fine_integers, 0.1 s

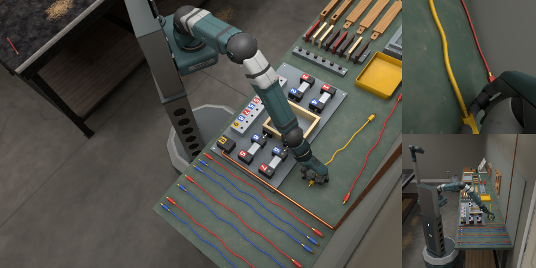R 292 -670 818, -27 -30 -91, 74 -67 1, 4, tips 18 33 106, 19 60 107, 6 44 67. Base. Camera -62 -1027 2100, 1 50 -87, 94 -31 -16
29183,-67004,81836,26649,11808,-5616,396,1800,3305,10571,1864,6009,10711,627,4393,6664,0,0,0

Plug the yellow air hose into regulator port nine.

29099,-66900,81598,26681,11828,-5652,0,2047,5508,9220,2267,3946,9356,626,4389,6547,1,0,-1
